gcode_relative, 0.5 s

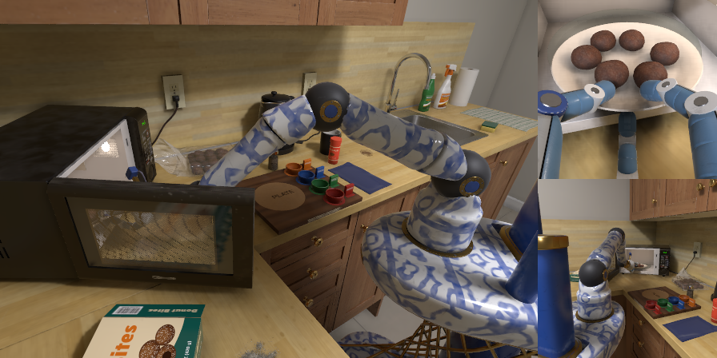R 845 138 85, 94 1 -33, -16 -87 -47, 27, tips 0 -21 147, 19 11 147, -19 11 146. Base. Camera 364 668 543, 15 -86 -49, -98 -20 4

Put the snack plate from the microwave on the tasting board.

G91 G1 X0.0 Y0.0 Z0.0 A0.0 B0.0 C0.0 S16.2
M100 (thumb) 0.0 7.4 -0.5
M100 (index) -5.5 -3.9 0.1
M100 (middle) 3.9 -1.9 -0.7
